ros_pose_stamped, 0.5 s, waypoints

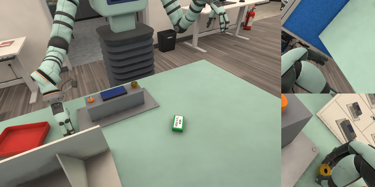R 544 -418 864, 0 0 -100, 100 1 0, 20, tips 13 22 104, 18 54 104, 3 55 105. L 413 328 1054, 0 0 -100, -100 0 0, 81, tips 13 10 103, 18 -89 104, 3 -90 105. Base. Camera 1010 -301 1293, -75 27 -60, 40 91 -9
right_pose: {position: {x: 0.5445, y: -0.4183, z: 0.8642}, orientation: {x: 0.704, y: 0.710, z: 0.001, w: 0.001}}
right_gripper: {position: 0.0202}
right_thumb: {thumb_x: 0.0131, thumb_y: 0.0219, thumb_z: 0.1038}
right_index: {index_x: 0.0183, index_y: 0.0544, index_z: 0.1044}
right_middle: {middle_x: 0.0032, middle_y: 0.0550, middle_z: 0.1047}
left_pose: {position: {x: 0.4135, y: 0.3281, z: 1.0544}, orientation: {x: 0.707, y: -0.707, z: -0.001, w: 0.001}}
left_gripper: {position: 0.0806}
left_thumb: {thumb_x: 0.0127, thumb_y: 0.0103, thumb_z: 0.1033}
left_index: {index_x: 0.0178, index_y: -0.0890, index_z: 0.1043}
left_middle: {middle_x: 0.0034, middle_y: -0.0895, middle_z: 0.1052}
base: {forward: 0.0000, left: 0.0000, turn_left: 0.000}

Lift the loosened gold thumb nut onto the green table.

right_pose: {position: {x: 0.5445, y: -0.4187, z: 0.8637}, orientation: {x: 0.704, y: 0.710, z: 0.001, w: 0.001}}
right_gripper: {position: 0.0273}
right_thumb: {thumb_x: 0.0130, thumb_y: 0.0177, thumb_z: 0.1041}
right_index: {index_x: 0.0182, index_y: 0.0582, index_z: 0.1047}
right_middle: {middle_x: 0.0031, middle_y: 0.0589, middle_z: 0.1048}
left_pose: {position: {x: 0.4137, y: 0.3281, z: 1.0543}, orientation: {x: 0.707, y: -0.707, z: -0.001, w: 0.001}}
